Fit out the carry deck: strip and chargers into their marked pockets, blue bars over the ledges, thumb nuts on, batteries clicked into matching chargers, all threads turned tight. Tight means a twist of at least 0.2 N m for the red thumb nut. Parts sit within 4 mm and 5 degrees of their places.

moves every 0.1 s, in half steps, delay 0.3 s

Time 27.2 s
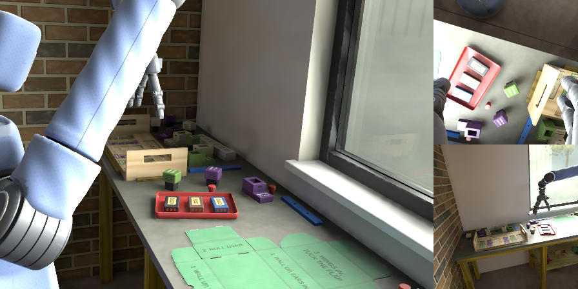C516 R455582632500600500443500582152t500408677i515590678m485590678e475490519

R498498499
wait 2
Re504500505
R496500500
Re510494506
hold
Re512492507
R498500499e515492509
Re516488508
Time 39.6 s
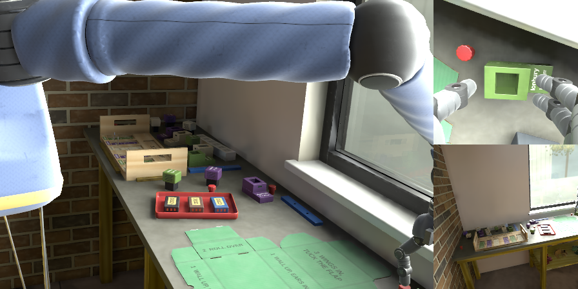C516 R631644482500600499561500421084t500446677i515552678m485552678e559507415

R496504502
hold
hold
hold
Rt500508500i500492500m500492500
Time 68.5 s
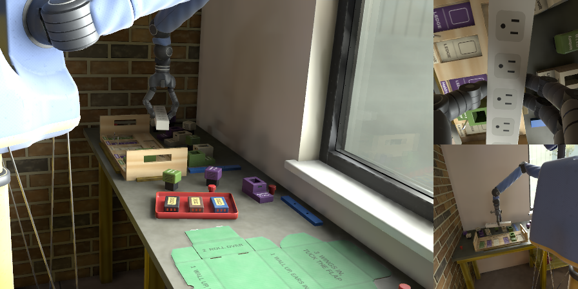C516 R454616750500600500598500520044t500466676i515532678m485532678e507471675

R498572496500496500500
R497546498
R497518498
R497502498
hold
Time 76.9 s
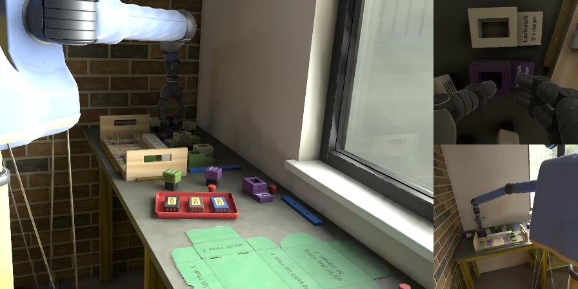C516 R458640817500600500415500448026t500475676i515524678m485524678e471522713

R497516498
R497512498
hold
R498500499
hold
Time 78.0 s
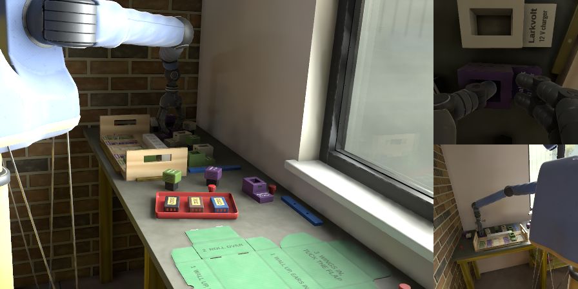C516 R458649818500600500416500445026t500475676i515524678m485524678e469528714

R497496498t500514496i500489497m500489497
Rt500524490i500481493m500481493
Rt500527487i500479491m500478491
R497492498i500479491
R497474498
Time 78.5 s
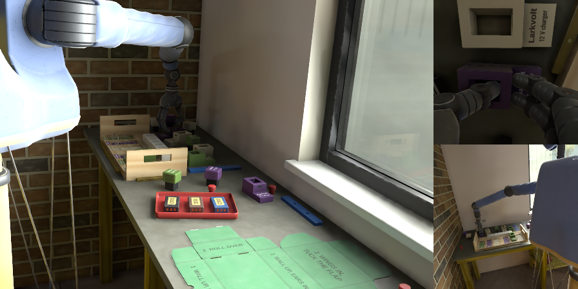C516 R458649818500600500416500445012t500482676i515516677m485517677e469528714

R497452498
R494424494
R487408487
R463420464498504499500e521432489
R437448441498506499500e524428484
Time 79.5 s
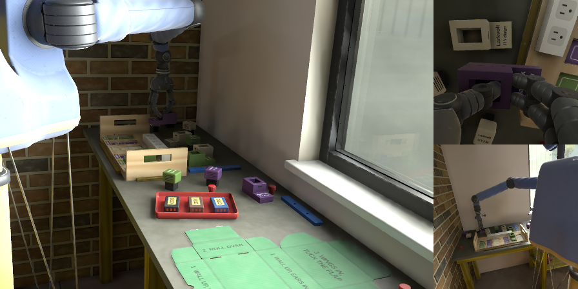C516 R447627806501600500414501449009t500484676i515515677m485515677e480506708

R417492424497508501500e505494496
R418494427499508502500e504502498
R423500430499510502500
R437522441497508501500
R453544458497504501500
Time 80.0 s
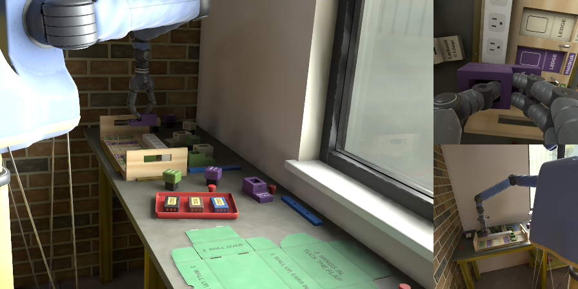C516 R425625786500600500410500456009t500484676i515515677m485515677e485500704

R473550479
R490542494
R498522499
hold
R497494498
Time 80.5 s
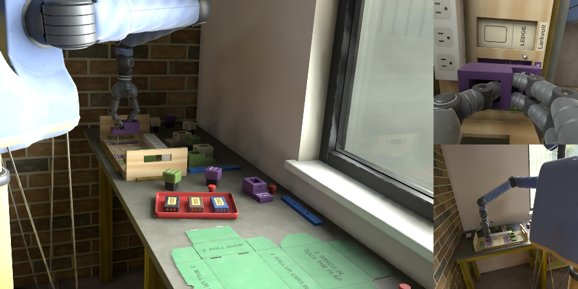C516 R411633772500600499408500461009t500484676i515515677m485515677e485506705

hold
R496498500
R497512501502502501500
R497524498
R497524498
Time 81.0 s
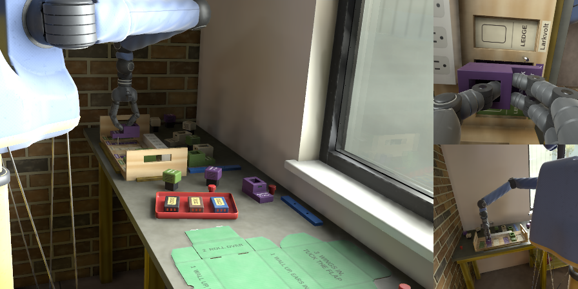C516 R411636772500600499408499461009t500484676i515515677m485515677e485509705

R497518498503500499500e496512502
R497512498e493508503
R498510499e496508502
R498510499
R498510499
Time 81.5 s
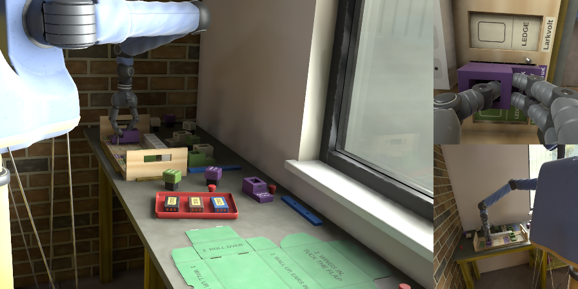C516 R411641772499600500407499462009t500484676i515515677m485515677e485512705

hold
R497498501
hold
hold
Rt500519491i500484494m500484494
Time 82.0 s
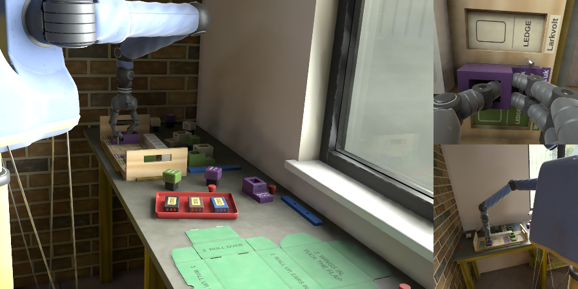C516 R411645772499600501407500462009t500484675i515515677m485516677e485514705

Rt500507497i500495498m500494498
Rt500499500i500501500m500501500
Rt500498500i500502500m500502500
Rt500497500i500503500m500503500
Rt500496500i500504500m500504500
Rt500495500i500505500m500505500
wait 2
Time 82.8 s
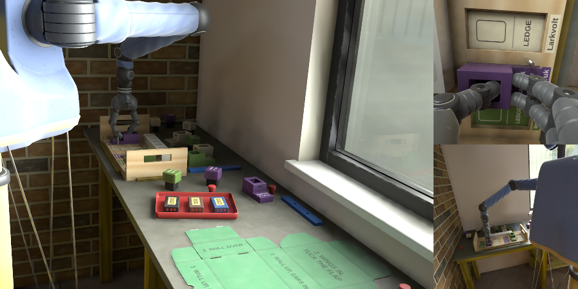C516 R411645772499600501407500462014t500481676i515518677m485518678e485514705

Rt500498501
R496496500i500501501
R496486500
R498474499
R498470499
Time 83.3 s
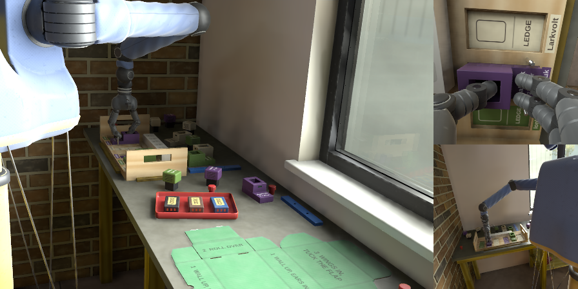C516 R411645772499600501407500462025t500476676i515523678m485523678e485514705

R498474499
R498484499
hold
hold
hold
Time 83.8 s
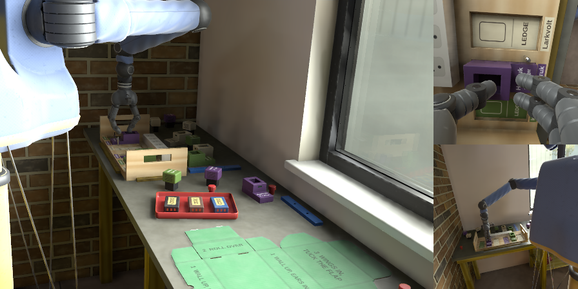C516 R411639772499600501407500462026t500475677i515524678m485523678e485511705

R497498498
R500488500t500492500i500508500m500509501
R507472504t500484500i500516500m500517501
R527464514500498500500t500477500i500524500m500524500
R554468526500494500500t500478500i500523500m500523500
R576478537498490499500
R585492542498490499500e511484490
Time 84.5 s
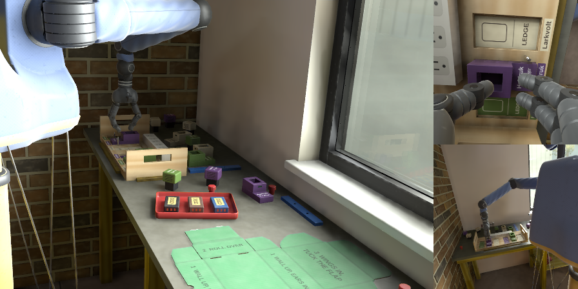C516 R411637772499600501407500462033t500471677i515527679m485527678e486509704

R586500543500490500500
R586500543501490498500
R587502541501490498500
R587504541501490498500
R586504543501490498500
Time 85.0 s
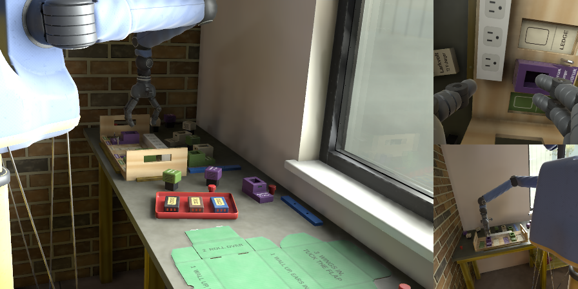C516 R432632783499600500411499455083t500447677i515552679m485552678e490504700

R586504543501490498500
R583502541501490498500e487504511
R579502539501490498500
R565500532501492498500
R548502522501496498500
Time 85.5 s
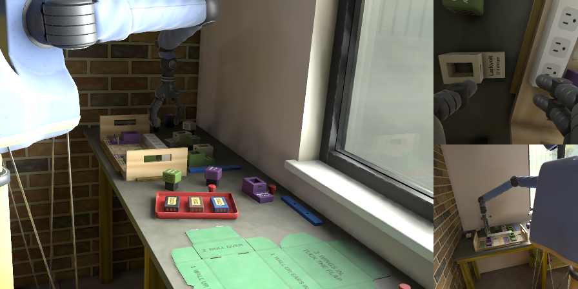C516 R458634795499600499416499446083t500446677i515552679m485552678e491505700

R528498512
hold
R497496501
hold
hold
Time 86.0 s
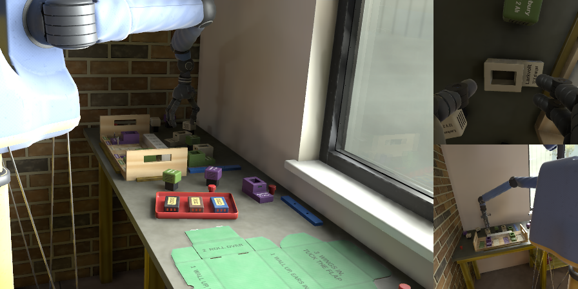C516 R474635802499600499419499441083t500446677i515552679m485552678e489506702

hold
R498514499501498498500
R498530499
R498542499
R498544499
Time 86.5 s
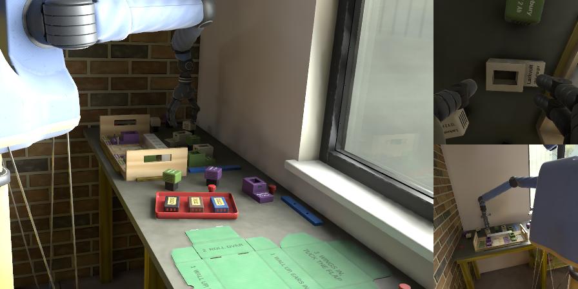C516 R474635803500600500419500441083t500446677i515552679m485552678e489506702

R497536498
R497520498
R497514498
R497512498
R497506498
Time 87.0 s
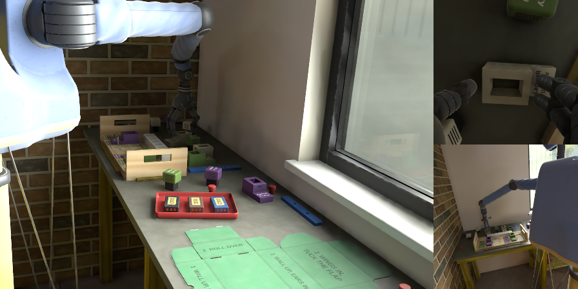C516 R475646803500600500420500441083t500446677i515552679m485552678e487513703

R498500499
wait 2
Rt500504500i500496500m500496500
Rt500511500i500489500m500488500
Rt500511500i500488500
Rt500507499i500494499m500495499
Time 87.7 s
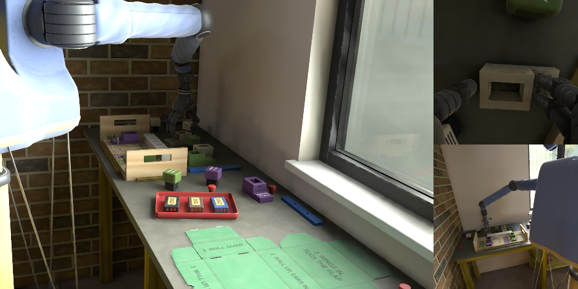C516 R475649803500600500420500440083t500446677i515552679m485552678e487515703

Rt500517497i500488498m500488498
Rt500528493i500480496m500479496
R497494498t500530492i500478495m500477495
R497476498t500530492i500476495m500475495
R498452499t500528493i500477495m500477495
R497426501t500526494i500478496m500478496e502456497
R493410496t500525494i500479496m500479496
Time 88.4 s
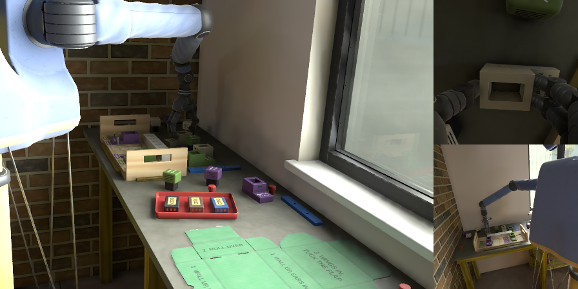C516 R475649803500600500420500440066t500456676i515544678m485544678e487515703

R478410482500502500500t500524494i500480496
R459424463500504500500m500480496
R442450446497508501500
R429472436497510501500t500523495e521484480
R424490433497510501500e521492480
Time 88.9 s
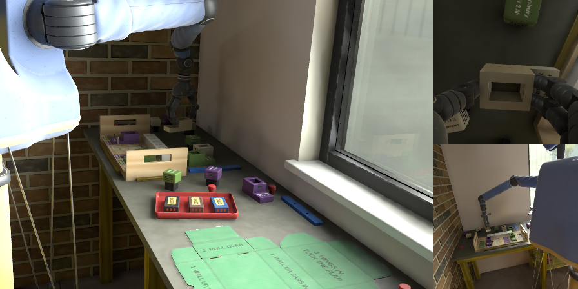C516 R473630801501600501419501441066t500456676i515544678m485544678e491502700

R423494430497512501500e515498486
R421498429497512501500e514504488
R421498429497510501500e512508491
R423498430497510501500e508508495
R423498430497510501500e508510495
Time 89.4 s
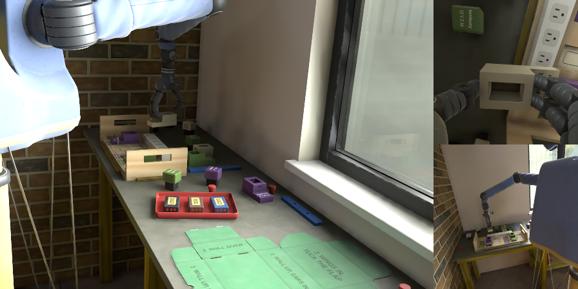C516 R455623784501600501414501449066t500456676i515544678m485544678e498496693

R423502430497510501500e502514501
R425510434497510501500e500518504
R441530448499508502500e494528510
R458550465499506502500
R480550483
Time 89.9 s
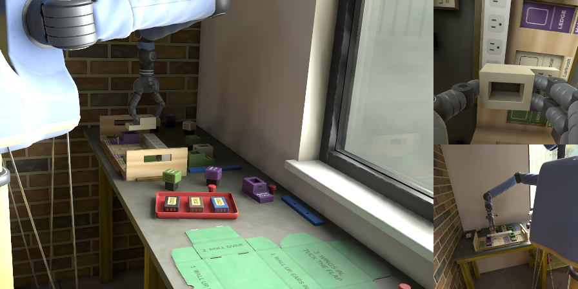C516 R434624765501600500409501458066t500456676i515544678m485544678e500497691

R494538494
R498520499
hold
hold
hold
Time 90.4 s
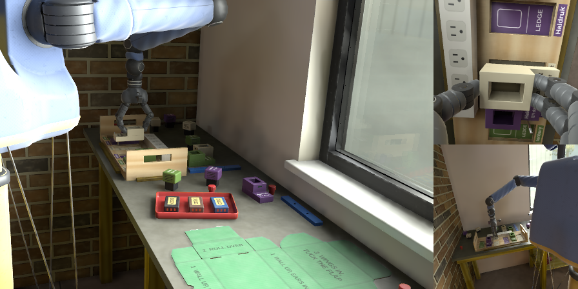C516 R425635756501600499408501462066t500456676i515544678m485544678e499505693

R498510499
R501526498502500501500
R501528498
R499520497
R497512498
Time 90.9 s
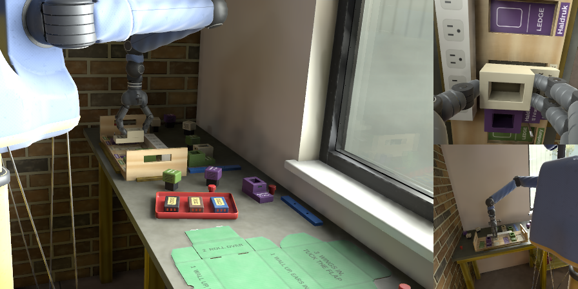C516 R425637756501600500408501462066t500456676i515544678m485544678e499506693

R496510500
R497510501
R498510499
hold
R498500499
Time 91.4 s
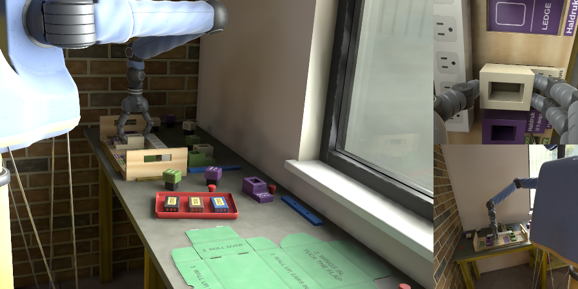C516 R425643756500600500408500462066t500456676i515544678m485544678e500511693

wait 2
R497498498t500518497i500486498m500485498
Rt500506499i500495499m500495499
Rt500499500i500501500m500501500
Rt500498500i500502500m500502500
Rt500497500i500503500m500503500
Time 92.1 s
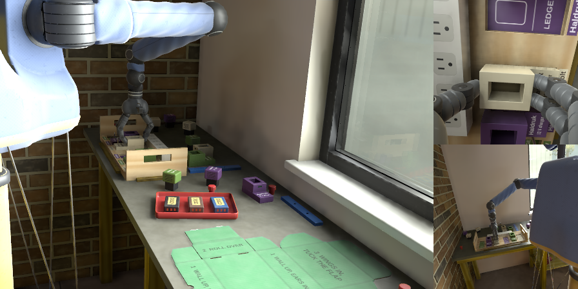C516 R425645756500600500408500462066t500456676i515544678m485544678e500512693

Rt500496500i500504500m500504500
Rt500493500i500506500m500506500
Rt500495500i500504500m500504500
hold
hold
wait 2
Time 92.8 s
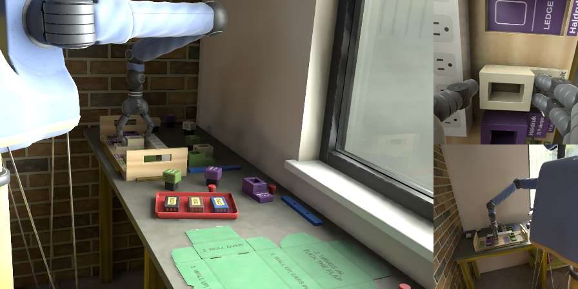C516 R425645756500600500408500462080t500448677i515551678m485551678e500512693

Rt500498500
hold
R499498502
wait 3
R498478499t500496500i500501500m500501500e501482498
R503458499
R520442498t500498500
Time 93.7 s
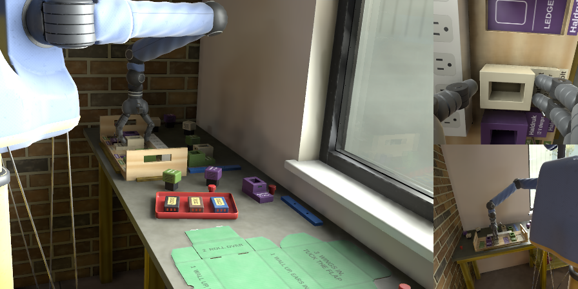C516 R425645756500600500408500462081t500448677i515551678m485551678e500512693

R540440496t500501500i500501500m500501500
R566458495500498500500
R587480494
R596496495499498502500e544492450
R596502495498496499500
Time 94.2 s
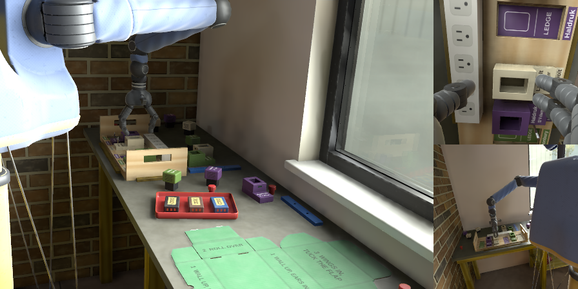C516 R431634756500600501408500462085t500445677i515552678m485552678e503504689

R594502496
R594500496500498500500
R595502494500498500500e534500455
R596504495501498498500e529498459
R595504494501498498500e523498465
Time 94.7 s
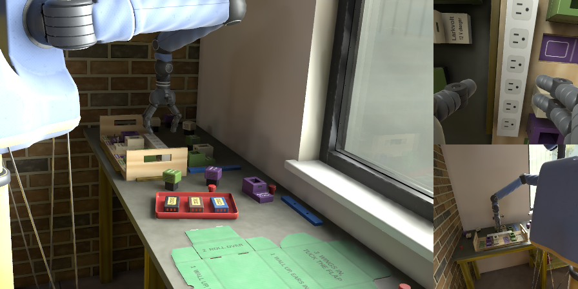C516 R457633755500600500409500459084t500446677i515552678m485552678e515501676

R595504494500498500500e523504465
R589500496500498500500
R582500496501498498500
R560502497501498498500
R539500498
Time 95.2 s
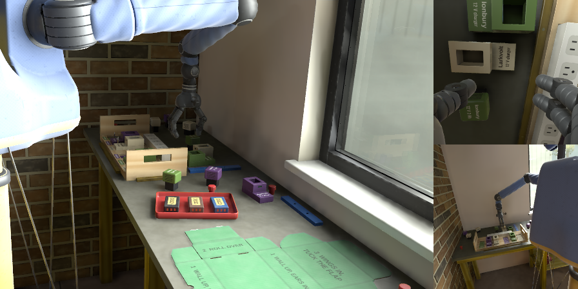C516 R484634754499600500410499457084t500446677i515552678m485552678e523500664

R517498499
R503496499
hold
hold
R498512499
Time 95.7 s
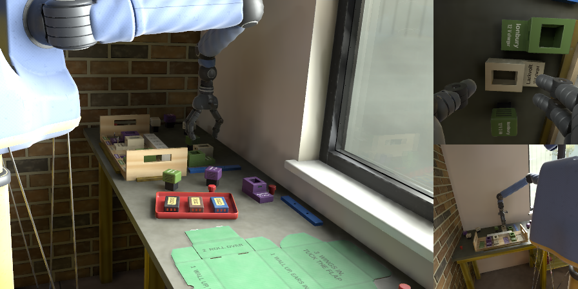C516 R500635753499600500410499456084t500446677i515552678m485552678e527501659

R498530499
R498540499499498497500
R498542499e491522518
R496532500e495520511
R496522500e500520504
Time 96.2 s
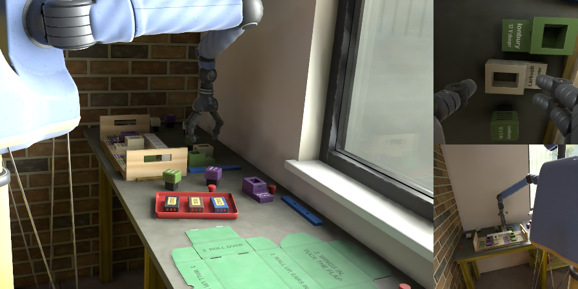C516 R500639753500600500410500456084t500446677i515552678m485552678e527503659

R498516499
R499512497
R498504499
hold
hold
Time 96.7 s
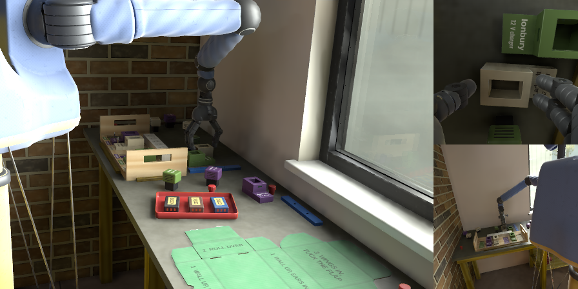C516 R500648753501600499411500455084t500446677i515552678m485552678e526508662

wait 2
Rt500504500i500496500m500496500
Rt500512500i500488500m500488500
Rt500503500i500498500m500498500
Rt500512498i500491499m500491499
Rt500505500i500496500m500496500
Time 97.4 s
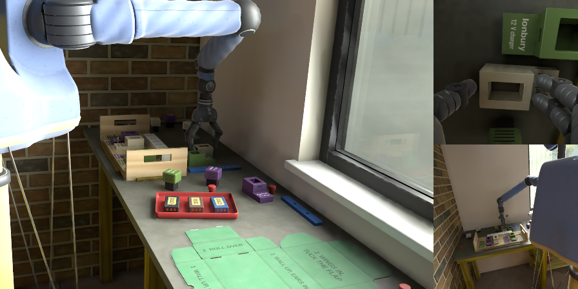C516 R500649753501600500411500455081t500447677i515551678m485551678e526508662

Rt500516497i500487498m500487498
Rt500526494i500479496m500479496
Rt500530492i500476495m500477495
R497492501t500531492i500476495m500476495
R497472501t500529493
R497448498t500528493i500477496m500477496
R492422493t500527494i500478496m500478496
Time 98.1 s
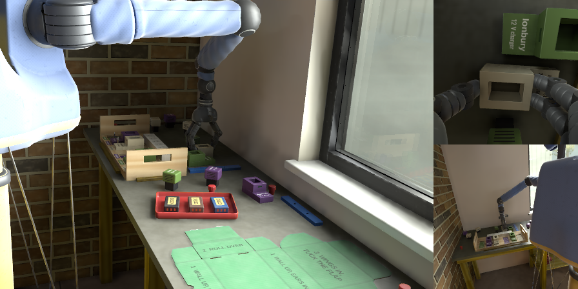C516 R500649753501600500411500455066t500456676i515544678m485544678e526508662

R484408483e506450478
R464418459500502500500t500526494i500479496m500479496e511456470
R442442434e517472461
R431466421497502501500e517480461
R430478415497504501500e514488466
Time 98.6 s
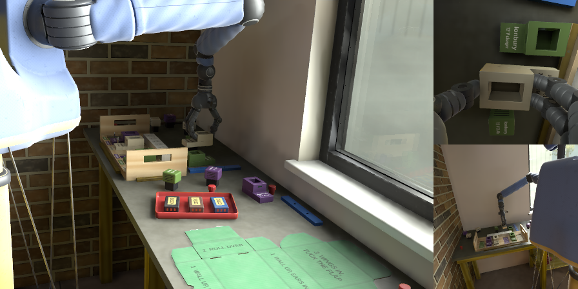C516 R498631750501600500410501456066t500456676i515544678m485544678e527499658

R427482416e515496467
R427484416499502502500e515500467
R425486415497502501500e510496476
R426484413497502501500e508496479
R427484416497502501500e510498480
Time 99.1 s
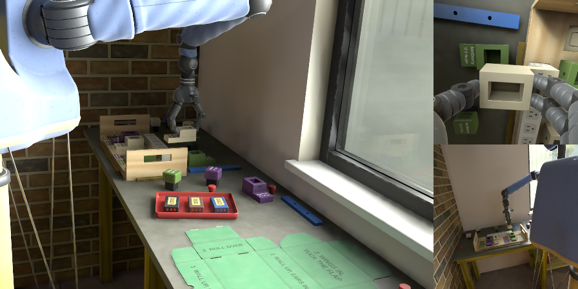C516 R480624728501600501409501458066t500456676i515544678m485544678e532493646

R427486416e506500487
R425494415496504502500e505506491
R429506420e503512499
R450540444e499534513
R472568469e502554515
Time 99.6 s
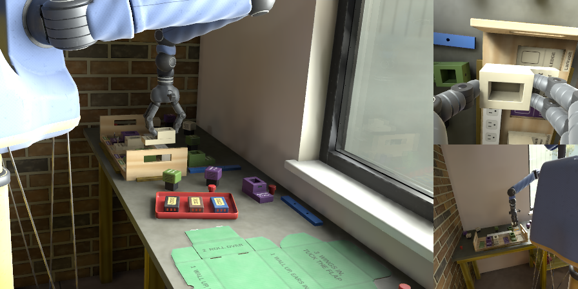C516 R460620705502600500408502460066t500456676i515544678m485544678e534491641

R487566487e503552511
R495548497
R497522498
R497502498
hold
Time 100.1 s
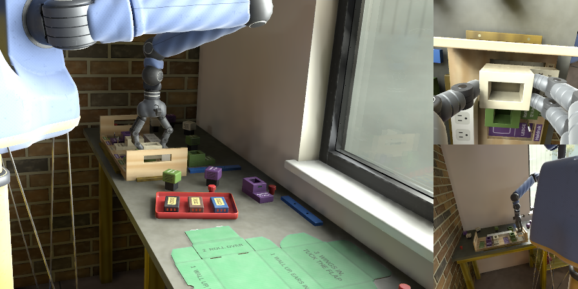C516 R451633694501600499408500461066t500456676i515544678m485544678e533500646

hold
R497512501501502498500
R498526499
R498526499
R498518499
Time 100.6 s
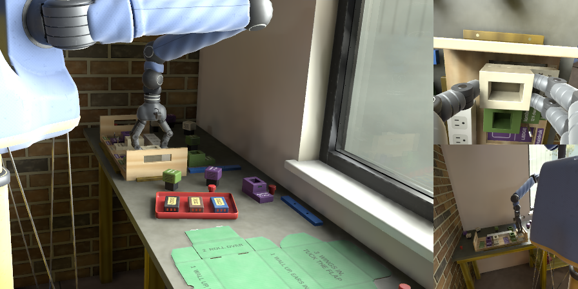C516 R451636694501600499408500461066t500456676i515544678m485544678e533503646

R497514498
R496512500
R496510500
R497508501
R498504499
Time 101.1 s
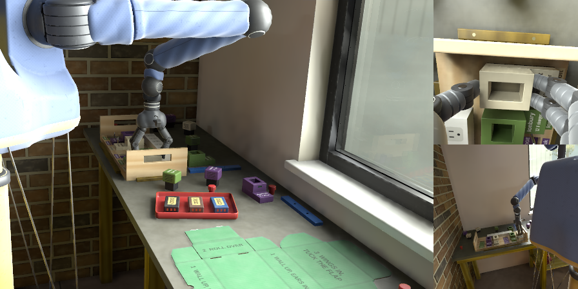C516 R451643694501600499408501462066t500456676i515544678m485544678e533508648

hold
hold
Rt500519497i500485498m500485498
R498500499501500498500t500507499i500495499m500495499
Rt500499500i500501500m500501500
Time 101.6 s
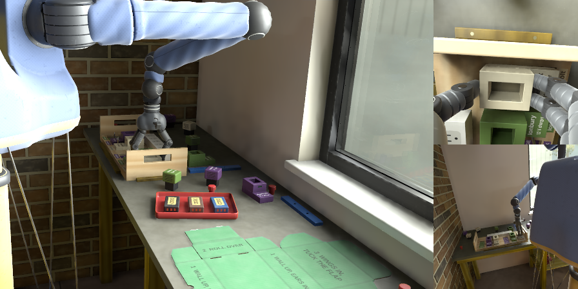C516 R451645694501600499408501462066t500456676i515544678m485544678e533510648

Rt500498500i500502500m500502500
Rt500497500i500503500m500503500
Rt500496500i500504500m500504500
Rt500494500i500506500m500506500
R496498500i500504500m500504500
hold
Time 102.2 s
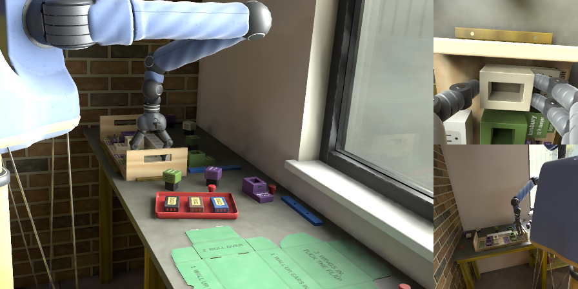C516 R451645694501600500408501462071t500453676i515547678m485546678e533510648

hold
hold
hold
R498478499t500499500i500501500m500502500
R500456500e504466486
R513442513e507454476
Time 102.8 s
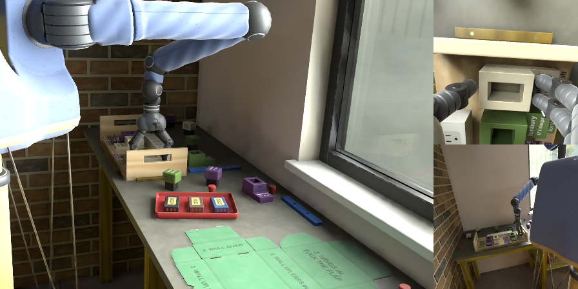C516 R451645694502600500408501462081t500447676i515551678m485551678e533510648

R532442529500498500500e512458465
R554460547499496502500e514472462
R568482558499496502500e509486470
R574498563500496500500e508498479
R574504563500496500500e507504485
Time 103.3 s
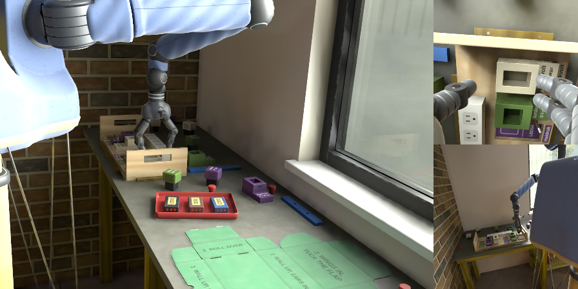C516 R457633699501600500408501461083t500447676i515552678m485553678e534501644

R572504562501496498500e504504493
R573506561501496498500e501504498
R570504559503496499500e499504502
R563504554503496499500
R548502541501496498500
